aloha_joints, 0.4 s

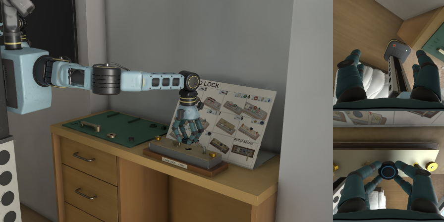R joints 77 105 -83 82 -87 84 -107, 300 -654 93, 0 -1 -100, -9 -100 1, 26, tips 19 -21 130, 19 21 130, -19 20 130, -19 -21 130. L joints 132 86 -99 134 -64 111 -15, 299 300 257, 0 0 -100, 39 -92 0, 112, tips 19 66 131, 19 -66 131, -19 -66 131, -19 66 131. Torso joints 653. Base. Camera -931 -1423 613, 79 55 -27, 58 -82 0
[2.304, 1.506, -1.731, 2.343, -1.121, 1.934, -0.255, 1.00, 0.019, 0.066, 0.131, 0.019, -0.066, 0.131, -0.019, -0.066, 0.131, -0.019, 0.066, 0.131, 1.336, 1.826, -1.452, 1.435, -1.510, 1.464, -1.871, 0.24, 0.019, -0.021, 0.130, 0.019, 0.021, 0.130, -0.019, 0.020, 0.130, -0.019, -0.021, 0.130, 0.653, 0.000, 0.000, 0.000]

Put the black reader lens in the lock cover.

[2.304, 1.505, -1.731, 2.343, -1.122, 1.934, -0.255, 1.00, 0.019, 0.066, 0.131, 0.019, -0.066, 0.131, -0.019, -0.066, 0.131, -0.019, 0.066, 0.131, 1.319, 1.822, -1.480, 1.416, -1.507, 1.420, -1.873, 0.11, 0.019, -0.016, 0.129, 0.019, 0.011, 0.127, -0.019, 0.011, 0.127, -0.019, -0.011, 0.127, 0.653, 0.000, 0.000, -0.001]
